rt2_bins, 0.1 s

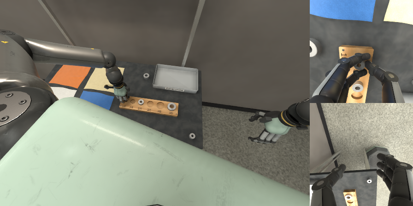R 416 -361 193, -1 0 -100, -97 -24 1, 77, tips 0 -48 145, 23 46 147, 0 47 147, -23 46 147. L 380 361 54, 0 0 -100, 97 23 0, 21, tips 0 16 143, 23 11 140, 0 -23 148, -23 9 140. Base. Camera 112 25 735, 41 17 -90, 39 -92 0

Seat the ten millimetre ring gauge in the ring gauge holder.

0 128 128 128 128 128 128 100 128 128 128 128 128 128 128 128 128 128 128 128 128 128 127 128 131 128 242 128 128 128 128 128 128 128 128 128 128 128 128 128 128 128
